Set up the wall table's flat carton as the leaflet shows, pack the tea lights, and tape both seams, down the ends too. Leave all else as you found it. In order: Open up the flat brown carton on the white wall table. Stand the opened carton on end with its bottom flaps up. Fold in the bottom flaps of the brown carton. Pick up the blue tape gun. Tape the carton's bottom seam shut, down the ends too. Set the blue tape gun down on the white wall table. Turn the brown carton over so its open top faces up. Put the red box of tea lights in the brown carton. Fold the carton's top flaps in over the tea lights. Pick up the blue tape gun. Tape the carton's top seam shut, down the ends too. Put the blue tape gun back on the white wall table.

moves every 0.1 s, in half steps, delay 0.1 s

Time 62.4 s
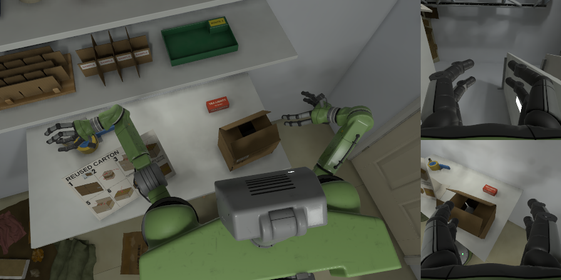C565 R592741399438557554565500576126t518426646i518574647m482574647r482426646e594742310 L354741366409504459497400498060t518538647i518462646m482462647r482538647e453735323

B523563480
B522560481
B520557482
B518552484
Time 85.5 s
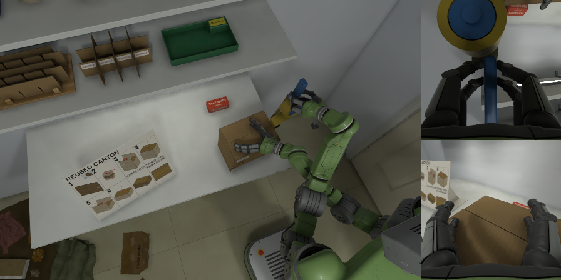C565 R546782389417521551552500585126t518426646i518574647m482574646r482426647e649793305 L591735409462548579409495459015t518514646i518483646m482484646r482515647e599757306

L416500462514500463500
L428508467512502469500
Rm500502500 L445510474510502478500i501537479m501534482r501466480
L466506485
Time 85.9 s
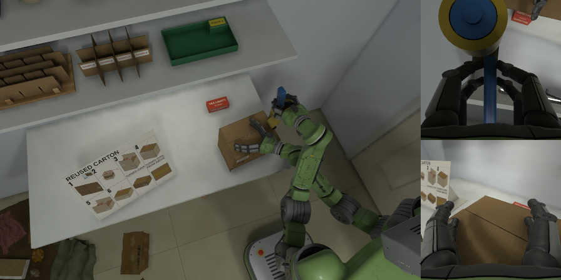C565 R546782389416521551552500585126t518426646i518574647m482575646r482426647e649793305 L576736402474547584411522461015t518514646i518483646m482484646r482515646e586763300

L484502494
Rr500494497 L495500497
hold
hold
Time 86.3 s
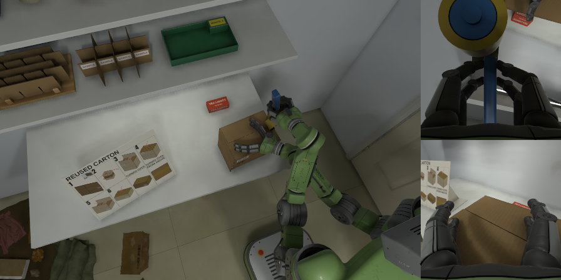C565 R546782389417521551552500585126t518426646i518574647m482574647r482426647e649793305 L573736400475547585411524461015t518514646i518483646m482484646r482515646e583765297

hold
R499510498m500501499 L498500499500502500500
R502500493497502497500 L495502497i501537480m501534481r501466480
R509488481498510499500r500494498 L495502495501502498500
R521476465501522502500 L495502495501502498500
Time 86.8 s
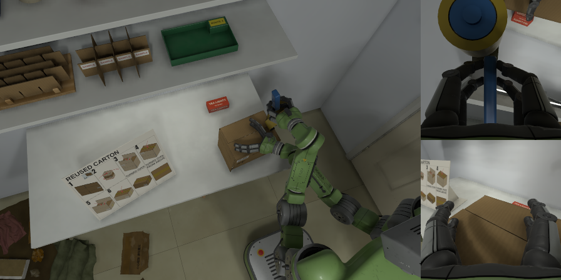C565 R546782389418522552554500584126t518426646i518574647m482574646r482424645e650793303 L572736400476547585411524462015t518514646i518483646m482484646r482515646e582766297

R544478452504532505500r500501500 L496502495
R564488448506538507500m500499501r500505502 L496502493
R579502463509538508500 L496502495500500500500
R576508480509532510500 L495502497
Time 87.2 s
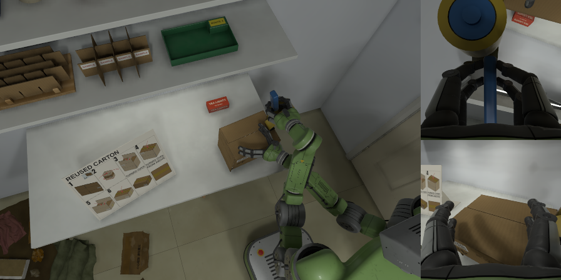C565 R554779381429519567569500573126t518426646i518574647m482575646r482423645e656795294 L571736399478546586411526463015t518514646i518482646m482484646r482515646e582766296

R555526495506522507500 L491502498501500498500
R529536500505512503500 L484502494501502498500
R511528503 L465504485503502495500
R504518501r500501501 L447506476504502493500
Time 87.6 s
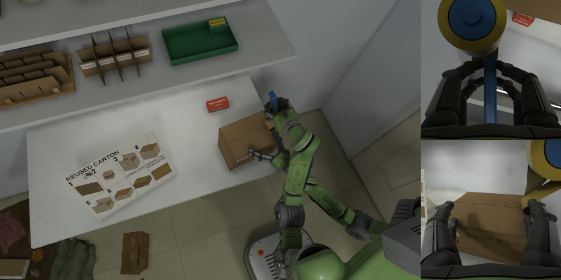C565 R566782379439512579579500561126t518426646i518574647m482573647r482425646e664799288 L570737399479546586411527463015t518514646i518482646m482484646r482515646e580767296

R502518501m500502499r500503501 L437506470504500493500
L436506473502500493500
Rm500503498 L437506475502502493500
Rr500504501 L437506475504502493500
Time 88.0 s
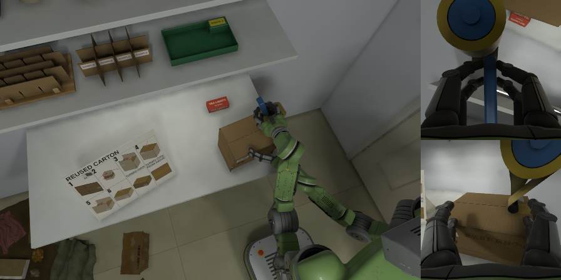C565 R567783379440510579579500561126t518426646i518574647m482573647r482424646e664799287 L558737393482545588413533465015t518514646i518482646m482484646r482515646e574770291

Rr500504502 L437508475505502495500
L436508473503500495500
Rm500504499r500505502 L436508473503500495500
Rr500505502 L437508475503500495500
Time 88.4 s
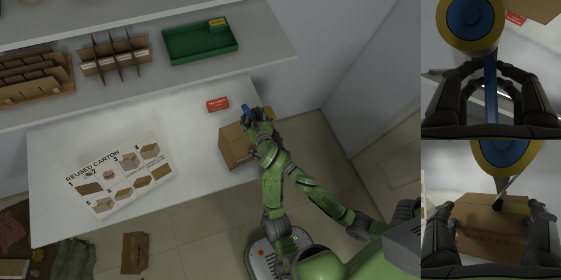C565 R566783379439510579579500561126t518426646i518574647m482573647r482424646e664799287 L546739388486543589414540467016t518513646i518482646m482484646r482516647e567772286

L437508475503502495500
Rr500505502 L437508475503502497500
L437508475503500497500
Rm500504498 L437510475503500495500
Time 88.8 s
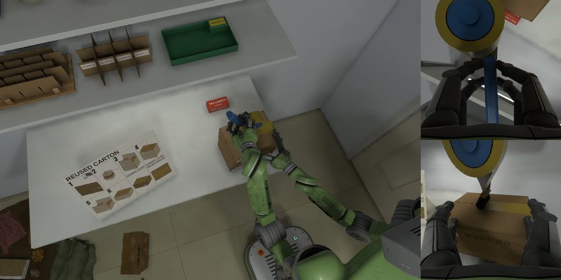C565 R566783379439510579579500561126t518426646i518574647m482573647r482425646e664799287 L533740382489541591416545470016t518514646i518482646m482484646r482516647e561773282

Rr500506502 L437510476503500495500
L437510476501500498500t500476487i500537480r500466481
L437510476501500498500
L437510475501500498500
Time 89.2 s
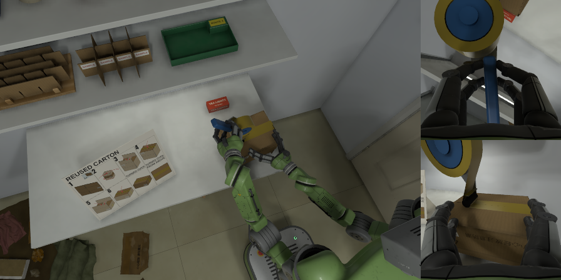C565 R566783379439510579579500561126t518426646i518574647m482574647r482425646e664799287 L520741376492539592419550471016t518514646i518482646m482485646r482516647e556774278

L437510475503502497500
Rr500506503 L441508475503502497500
L463506486
hold
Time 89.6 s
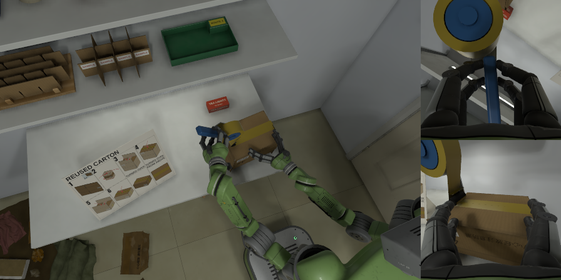C565 R566783379439510579579500561126t518426646i518574647m482574647r482426646e664799287 L507743371495536593421555474016t519514646i518482646m482485645r482517647e550774275

hold
hold
Rr500506502 L490506495501498502500
L475510484501498496500
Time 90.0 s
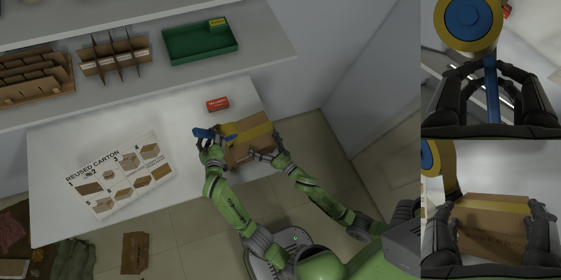C565 R566783379439510579579500561126t518426646i518574647m482574647r482426647e664799287 L506743370495536593421556474016t519514646i518482646m482485645r482517647e549774275

L458516479506494477500
L450522477509492460500m500532483
L448530478510492455500r500464479
L453534480511494459500
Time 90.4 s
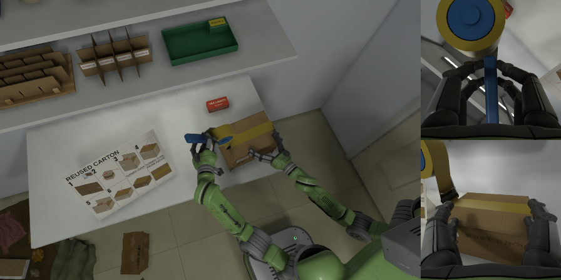C565 R566783379439510579579500561126t518426646i518574647m482574646r482426647e664799287 L498746366497533594432569474015t518515646i518483646m482484646r482516646e547775272

L457540481513496465500t500474486i500536479m500535481r500466481
Rm500503499 L462548482514498469500
Rr500506501 L471552485513500473500
L478554490512500476500
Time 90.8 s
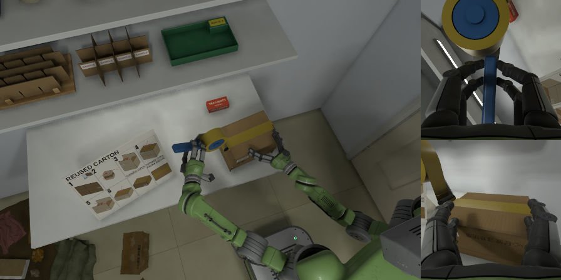C565 R566783379439510579579500561126t518426646i518574647m482574646r482426647e664799287 L488756361503524597455587480015t518515646i518484646m482483647r482515646e545780267

L488546495509498474500
Rr500505502 L495534497507498473500
L504516499502496470500
Rm500502499 L506506500499496469500m500535480r500468482
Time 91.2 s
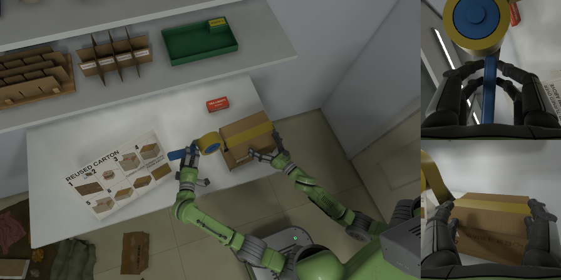C565 R566783379439510579579500561126t518426646i518574647m482575646r482426646e664799287 L485765360505518598470594484015t518515646i518484646m482483647r482514646e545783266

L509498502500496477500
L507498502m500537479r500471485
L505508503502500493500
Rm500499501r500502501 L502518501504500493500
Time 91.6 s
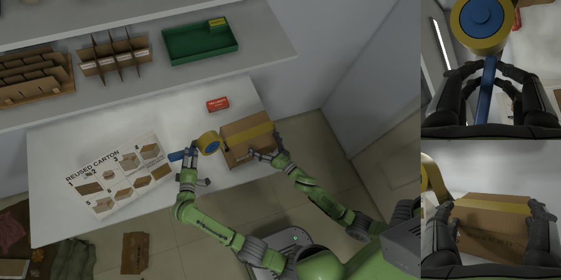C565 R566783379440510579580500561126t518426646i518574647m482577645r482428647e664799287 L485766360505519598481597483016t517515645i518483647m482481647r482512645e546782266

Rm500498501r500501501 L500526500504500493500t501475487i500537477r500472486
Rm500497501 L500528500504502493500
Rm500497501r500500501 L500530500504502493500
Rm500497502 L500530500504500493500
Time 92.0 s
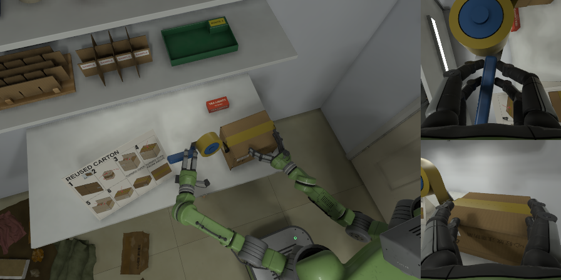C565 R566783379440511579580500560126t518426646i518574647m482576646r482428648e664799287 L484771360506517598484597484015t517515645i518483647m482481647r482512645e546784265

Rm500497502r500500499 L499528498504500493500
Rm500496502r500500499 L502528499504500493500m500539478r500473487
Rr500499499 L500528500504500493500
Rm500495501 L500528500504500493500
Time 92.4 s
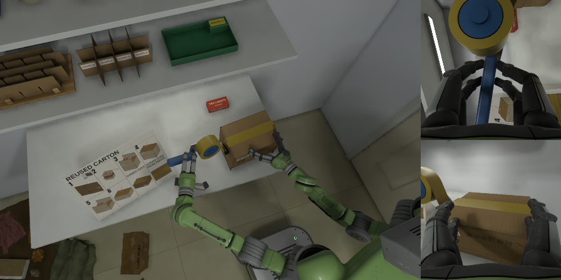C565 R567783379440511579580500560126t518426646i518574647m482576646r482428647e664799287 L483777360506515599487598486015t517515645i518483647m482481647r482513645e547786265

Rr500499500 L502516499m500539477
Rr500499500 L500502500502502499500
L481480491502504514500
Rm500495502 L457460479502504529500
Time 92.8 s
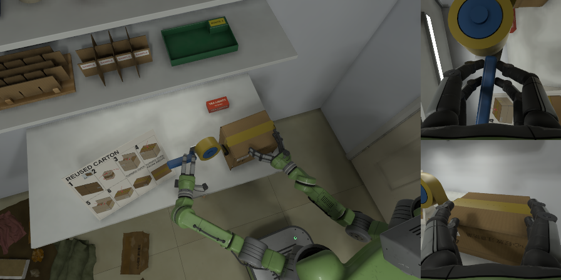C565 R567783379440511579580500560126t518426646i518574647m482575646r482427647e664799287 L483782359507514599488598487015t518515645i518483647m482482647r482513645e547788264

Rr500499500 L432442467499502532500
L423430464495502526500
L419420463492500521500
Rr500499499 L425424463493500519500
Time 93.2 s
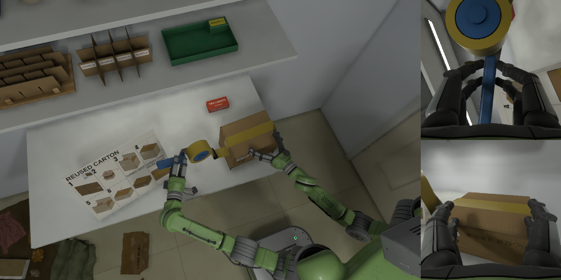C565 R567783379440511579580500560126t518426646i518574647m482575646r482426647e664799287 L471772354506517598468594486015t518515645i518483647m482482647r482514646e536782265

L452450476495498512500
L483480490
Rm500494503r500498499
L504496501t501475488i499538476m499538477r499471486
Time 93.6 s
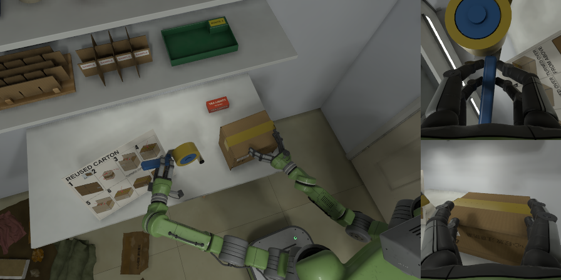C565 R567783379440511579580500560126t518426646i518574647m482575646r482427647e664799287 L460762349504522598459590482015t518515645i518483647m482482647r482514646e527774266

L504498501501500498500
hold
R500502500m500494502 L504506507499498488500
R500474500r500498499 L507520523493492475500
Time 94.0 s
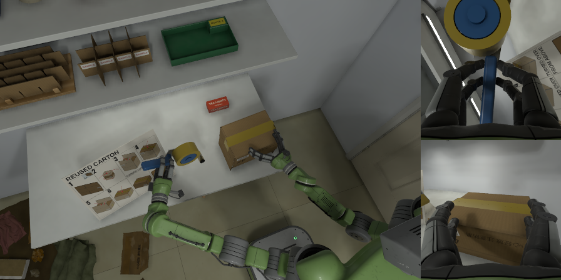C565 R567783379440511580580500560126t518426646i518574647m482575647r482426647e664799287 L460762349504521598459590482015t518515646i518484646m482483646r482514646e527774266

R501448502501496481500 L510532535488488464500
R504434505508492450500m500499500r500499500e464466527 L512534536486486458500
R512438505516484425500m500504499r500501501e460458534 L513532532486486458500e505494509
R522440504524472418500m500505498 L513532530484484459500
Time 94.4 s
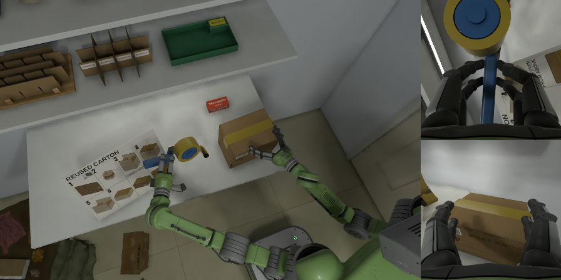C565 R566775380441519579578486561126t518426646i518574647m482569648r482424646e661796290 L461769355502528596481594473016t518515646i518484646m482483646r482515646e528773268

R531448508529460421500 L513536530485484461500
R541454513535452426500 L513534532485482461500
R547460518540446430500 L513534532485482461500
R552466522546444437500 L514532534485482463500
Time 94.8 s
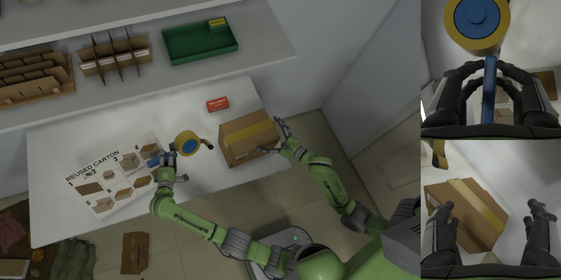C565 R572765382438537569539438568126t518426646i518574647m482574647r482426647e656788296 L462777362501539592511592461016t518515646i518484646m482483646r482515646e530772272

R555476526552440441500 L516536533487482462500
R556486528555440447500 L518534532487480462500
R554494530559438452500 L520532532485480463500
R555504532560438456500 L521530531486478465500
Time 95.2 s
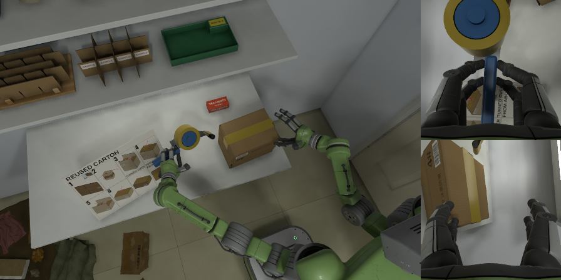C565 R582760387429542557483412544126t518426646i518574647m482574647r482426647e658784303 L465785369501548587540580455016t518515646i518484646m482483646r482515646e530770276

R556514534563438459500 L524532533486478465500
R551522533564440463500 L524530535486478466500
R549528534565438467500 L524528533487478468500
R545534535566438471500 L526530532485478469500
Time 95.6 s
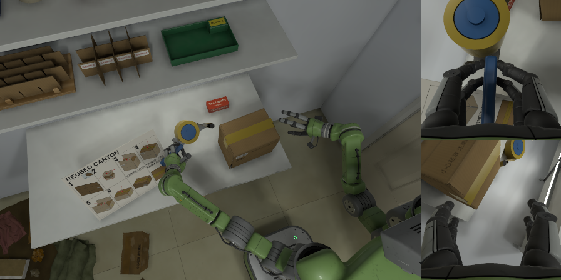C565 R592763394420543542449415489126t518426646i518574647m482574647r482426647e661785311 L469793376501558581564562455016t518515646i518484646m482483646r482515646e531768281

R541540534570438476500 L528530532485476469500
R535548534571438480500 L528528532487474468500
R528552532572440482500 L529528529487474470500
R523556531574440483500e506504529 L529528529486474473500e504494530
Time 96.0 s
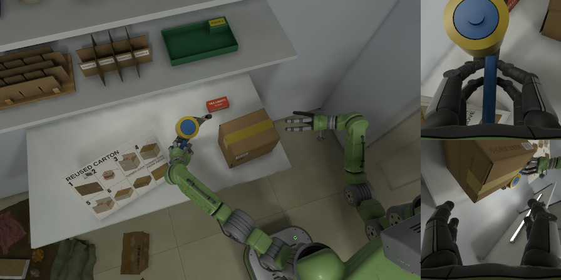C565 R600771401412541526454444431126t518426646i518574647m482574647r482426647e665786320 L473800383501567574583541462016t518515646i518484646m482484646r482515646e532764287

R515560529575440485500e505498524 L529530527484472473500e505496532
R508562527575440485500e501492525 L526530524484470473500e503500532
R501564525575440485500e498488528 L523530523484468473500i499537476m499536479r499469485e503500532
R496568522575438487500 L521532517485466475500
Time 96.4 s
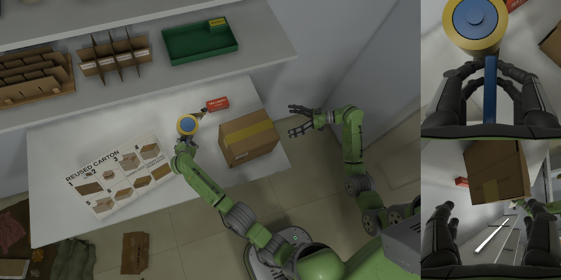C565 R602784407409541509487494401126t518426646i518574647m482574647r482426647e666785329 L479807389501575566595520476016t519515646i518484646m482484646r482515646e533763293

R491564519571442486500 L516530512485466477500
R492554515561452487500 L510524505486470481500
R493538506543468490500 L504530501492478488500
R498516501 L503546497498490494500
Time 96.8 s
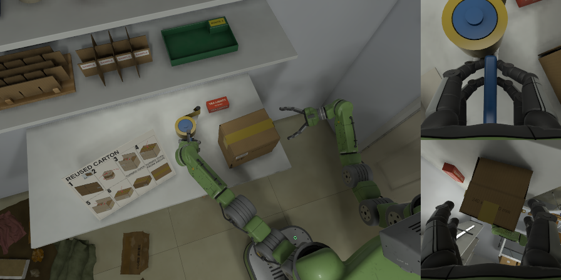C565 R601797411412548494527540412126t518426646i518574647m482574647r482426647e664782339 L482815392500583556600502498016t519515646i518484646m482484646r482515647e533761299

Re497496505 L503556495e499536504
R503498497502500499500 L501546496502500501500
L501528498
hold
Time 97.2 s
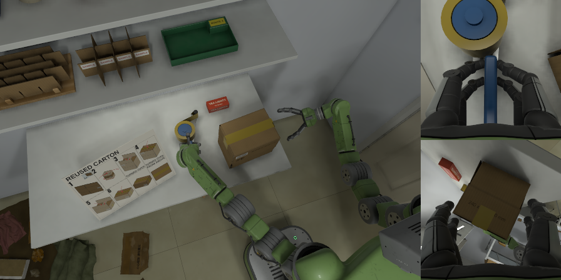C565 R600800411414550493534547419126t518426646i518574647m482574647r482426647e664782340 L482826392500584554600499502016t519515646i518484646m482484645r482516647e533765300

hold
hold
L503496497503500503500
L501496498
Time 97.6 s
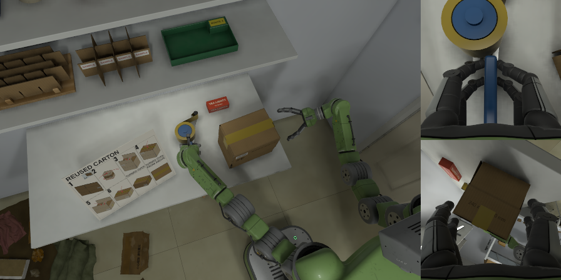C565 R600800411414550493534547419126t518426646i518574647m482574647r482426647e664782340 L482827392500584554600499502016t519515646i518484646m482484645r482516647e533766300

hold
R503496497 Lt500474486m499535480
hold
hold
